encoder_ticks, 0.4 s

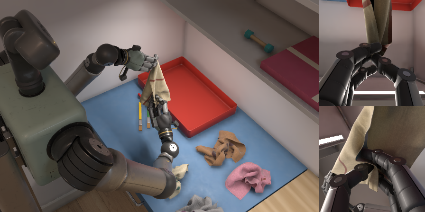R joints 40 9 -99 50 57 41 -72, 559 136 223, 32 85 41, -39 51 -77, 0, tips 0 -4 143, 23 -8 143, 0 9 150, -23 -7 143. L joints 16 16 -19 140 -14 -97 -54, 558 158 417, 84 1 -54, 1 100 3, 0, tips 0 8 144, 23 6 143, 0 -8 149, -23 4 144. Torso joints 871. Base. Camera -92 -763 1349, 41 55 -73, 81 -59 1
2499,2153,925,2621,2691,2517,1227,0,0,-4,143,23,-8,143,0,9,150,-23,-7,143,2233,2226,1834,3640,1892,949,1432,0,0,8,144,23,6,143,0,-8,149,-23,4,144,871,0,0,2048

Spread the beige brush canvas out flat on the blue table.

2558,2237,849,2754,2669,2416,1242,0,0,7,137,23,-8,143,0,-8,143,-23,-7,143,2222,2212,1851,3630,1901,952,1399,0,0,-5,138,23,6,143,0,7,143,-23,4,144,870,0,0,2048
